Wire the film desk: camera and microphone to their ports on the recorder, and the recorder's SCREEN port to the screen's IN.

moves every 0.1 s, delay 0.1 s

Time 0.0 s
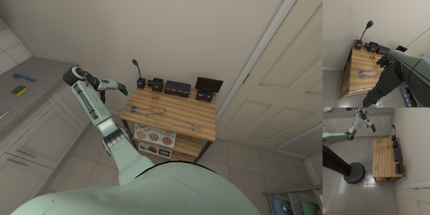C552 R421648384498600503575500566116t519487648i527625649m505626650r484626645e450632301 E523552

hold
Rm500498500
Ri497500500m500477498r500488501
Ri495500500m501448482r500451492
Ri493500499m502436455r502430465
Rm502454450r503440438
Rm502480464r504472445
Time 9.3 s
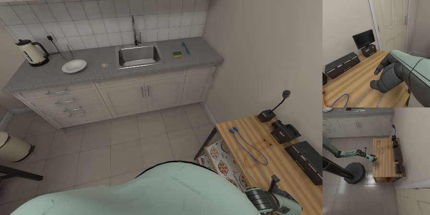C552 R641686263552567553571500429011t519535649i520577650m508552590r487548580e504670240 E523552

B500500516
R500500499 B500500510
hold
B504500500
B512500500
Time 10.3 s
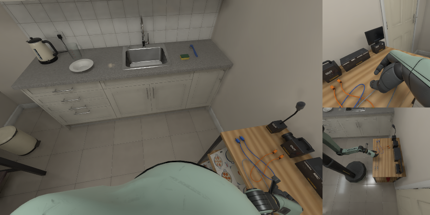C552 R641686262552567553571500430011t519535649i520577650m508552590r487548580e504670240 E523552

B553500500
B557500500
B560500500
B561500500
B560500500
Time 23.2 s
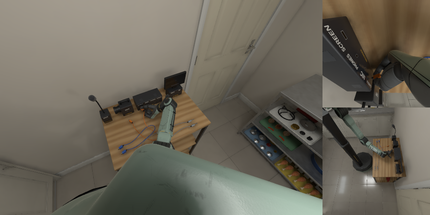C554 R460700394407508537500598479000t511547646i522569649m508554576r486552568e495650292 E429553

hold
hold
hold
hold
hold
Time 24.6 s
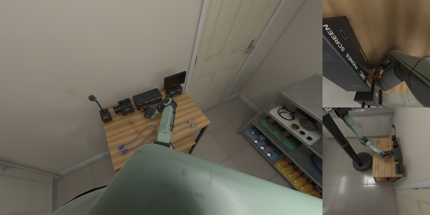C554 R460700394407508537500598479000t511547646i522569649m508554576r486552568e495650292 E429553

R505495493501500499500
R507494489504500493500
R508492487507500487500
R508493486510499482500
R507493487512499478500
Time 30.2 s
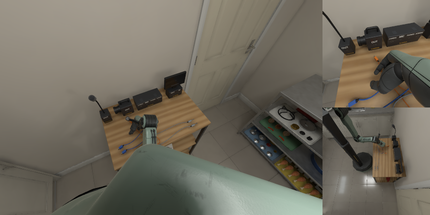C554 R445694343445578471497533594012t519534648i521577650m508553589r487549580e484668248 E429553

R488503479509470511500
R490507479511472512500
R492513481511477511500
R493516484509483509500
R496514489506489506500
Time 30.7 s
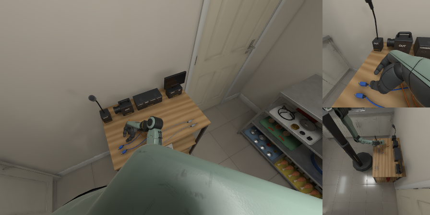C554 R439697331451576457443509582012t519534648i521577650m508553589r487549580e485668248 E429553

R498509494503495503500
R499505498501498501500
R499503499501499501500
hold
hold
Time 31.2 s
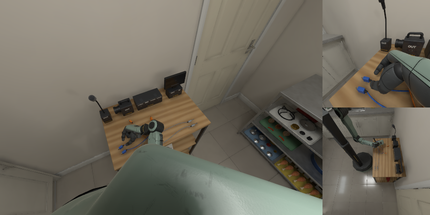C554 R438701327451576457434500575012t519534648i521577650m508553589r487549580e485669246 E429553

hold
R496502497
R491505493
R488508491
R487510491
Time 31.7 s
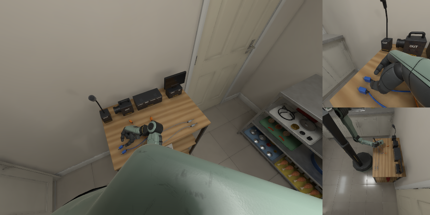C554 R436702326451576457434500575012t519534648i521577650m508553589r487549580e484669245 E429553

R490510492
R495509495
R498505497
Rt501505499i500495499r500500499
R501500499t501500501i500500501r500499500
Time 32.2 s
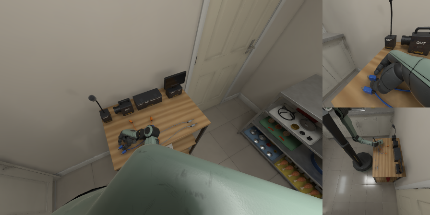C554 R432707322451576457434500575012t519534648i521577650m508553589r487549580e484669241 E429553

Rt500502501i500498501
R500501499t500502501i500497501
R500501499t500505500i501494500
R500502499t500505500i501493500r500501500
Rt500505500i501494500m500500501
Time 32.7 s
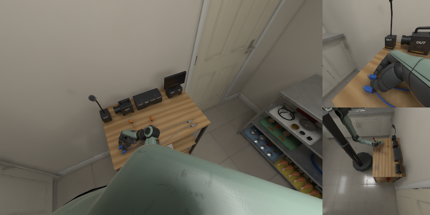C554 R432707322451576457434500575006t520538649i521573651m508553589r487548580e484669241 E429553

R499498501498501500500t499505500i501494500
R498493503496503500500t499505498i501494498
R499484507492507501500t501515495i503483494m500500497r500500497
R500478510487510502500t502517494i503482493m500499496r500500496
R501475514481514503500t502516495i502485494
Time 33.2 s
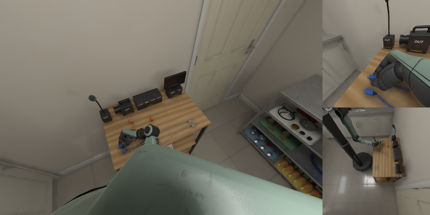C554 R431704323448572455438505579000t520541649i522567651m508553589r487549579e484669242 E429553

R502475516476518503500m500500496r500500497
R503478518474520502500t503518494i502483493m500500496r500500497
R503483518474520502500t504521492i503480491m500500496r500500497
R504486519475520503500t505524491i504477490m500500496r500501497
R505489520475521503500t505527490i505474489m500500496r500501497
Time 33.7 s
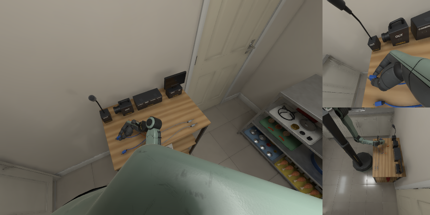C554 R432690332428547449466540585000t519542648i522567650m508552582r487549573e484668250 E429553

R505493521474521503500t505529488i504472486m500500496r500501497
R506496522474521503500t506528488i500472486m500501497r500501497
R507498524475521503500t509528488m500501498r500501497
R507501524475520503500m500501498r500501498
R507503525475520503500
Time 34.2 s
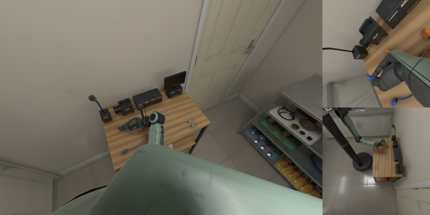C554 R434686345408520466493577564000t517543648i522566650m508553577r487551569e486667257 E429553

R508506526474521502500
R508509528474521502500
R508513529475521503500t509529488i505473487m500501500r500501499
R507516529476520503500
R506518529478519502500
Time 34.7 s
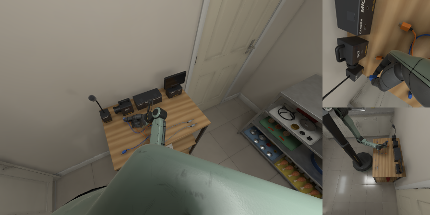C554 R438689361400504499504598519000t518543648i522566650m508554576r487551568e487664266 E429553

R503517526482516501500
R501515521486512500500
R500511514492507500500
R499507508496504500500
R499504503498502499500t508527489i504476489
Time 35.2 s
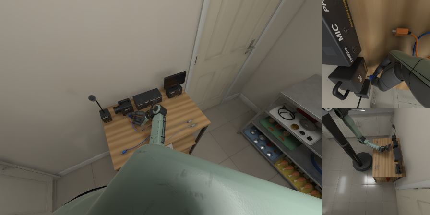C554 R440698375403504523501599488000t519542648i522566650m508554576r486552567e487660276 E429553

R500501501499501499500t508519493i503483493m500500499
Rt507513496i501488496
hold
R500500500
Rt503513496
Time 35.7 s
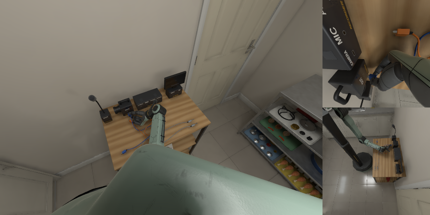C554 R440699377403505525502599485000t523542648i522568651m508554575r486552567e487659277 E429553

hold
R500500500
hold
hold
R500500500503499499500
R500501501506499497500t501513496m500500501
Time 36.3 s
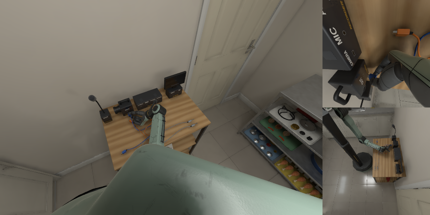C554 R440699377403505525502599486000t524542648i522568650m508554575r486552567e487659277 E429553

R499502501509498496500
R499502501512497495500
R499502502514497494500
R498502502513498494500t501514495i502485494
R498501503510498495500
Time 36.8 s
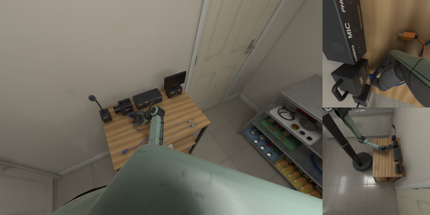C554 R439700378403510522512599507000t523542648i522568650m508554576r486552567e486661273 E429553

R498501504506499497500t501513496i502487495
R497500505503500499500
R497500505
R498500505
R498500504498500500500
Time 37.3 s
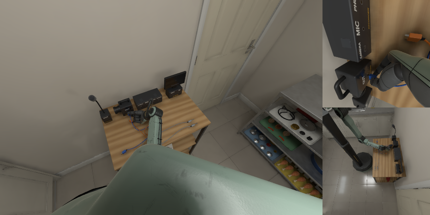C554 R438701380403512521515598516000t522542648i522567650m508554576r486552567e485661272 E429553

R498500503496501501500
R497499503494501501500t502515496i503485495
R497498504493501501500t502518494i503482493
R496498505493501502500t504521493i504480492
R495499507493501502500t504523492i504476490
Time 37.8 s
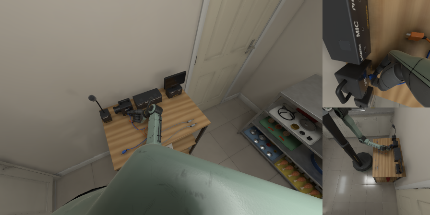C554 R437701381403512522514599506000t520543648i522568650m508554576r486552567e485660277 E429553

R494498508494501501500t505525490i505473488
R493497510496500501500t506527489i503469485
R492497511t507525490
R492498510500500500500t510525490i505469486
R491498510500501500500t507525490
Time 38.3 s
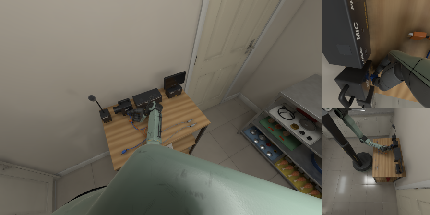C554 R436701383403512521511599497000t516545647i521569651m508554576r486552567e485657283 E429553

R491498510
R492498509502500500500
R496498502510499498500
R500499495516499497500
R499499495512499498500
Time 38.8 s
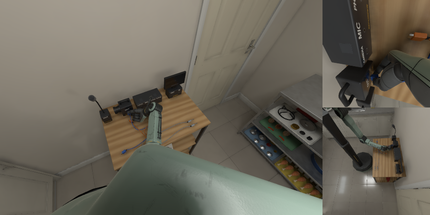C554 R437701383403512521513599505000t516546647i522570651m508554576r486552567e485658280 E429553

R499499497t505525489
R500499499
R500500499501500500500t502526489
hold
R499499499499500500500
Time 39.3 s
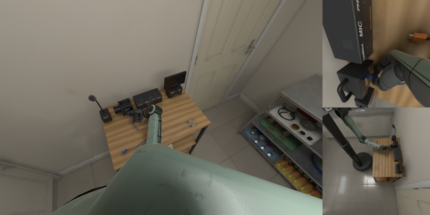C554 R437701382403512522514598513000t518545647i522570651m508554576r486552567e485660275 E429553

R498499502492501501500
R496499505487502503500
R494499507490501503500
R493498509496500501500
R491498511499500500500
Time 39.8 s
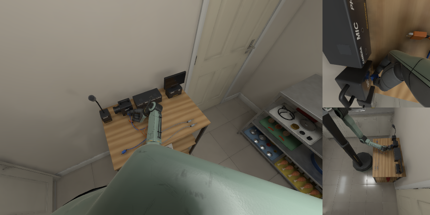C554 R436701383403511521511599497000t514547646i521570651m508554576r486552567e485657282 E429553

R490498512500500500500t509524491i506468485
R491498511
R492498509503500499500
R497498500510500498500
R501499493517499497500
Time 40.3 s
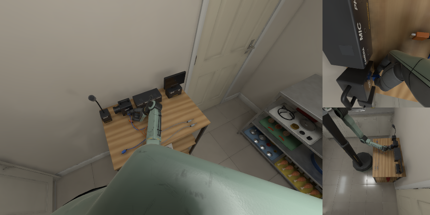C554 R436701385403512521512599498000t511548645i522570651m508554576r486552567e484656285 E429553

R501499493513499497500
R501499495t507524490
hold
R501500498
Rt504525489
